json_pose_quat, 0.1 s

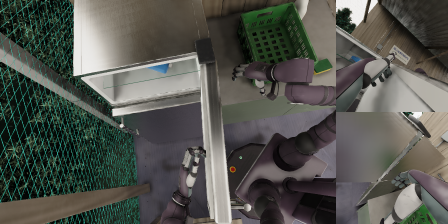R 443 -155 1282, 0 0 -100, 100 0 0, 114, tips 15 -24 137, 21 109 141, 4 109 141, -13 110 136, -28 111 118. L 385 202 1380, -38 -92 -10, -83 38 -39, 0, tips 71 -109 89, 23 -80 119, 5 -84 126, -13 -78 121, -31 -67 103. Camera 391 266 2145, 29 -14 -95, -78 -60 -15
{"right": {"position": [0.443, -0.155, 1.282], "rotation": [0.000, -0.707, -0.707, 0.001], "gripper": 0.114, "thumb": [0.015, -0.024, 0.137], "index": [0.021, 0.109, 0.141], "middle": [0.004, 0.109, 0.141], "ring": [-0.013, 0.110, 0.136], "little": [-0.028, 0.111, 0.118]}, "left": {"position": [0.385, 0.202, 1.380], "rotation": [0.469, 0.280, -0.687, 0.479], "gripper": 0.000, "thumb": [0.071, -0.109, 0.089], "index": [0.023, -0.080, 0.119], "middle": [0.005, -0.084, 0.126], "ring": [-0.013, -0.078, 0.121], "little": [-0.031, -0.067, 0.103]}}

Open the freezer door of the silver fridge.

{"left": {"position": [0.352, 0.142, 1.381], "rotation": [0.461, 0.291, -0.716, 0.436], "index": [0.022, -0.080, 0.119], "middle": [0.005, -0.084, 0.127], "ring": [-0.013, -0.078, 0.120]}}
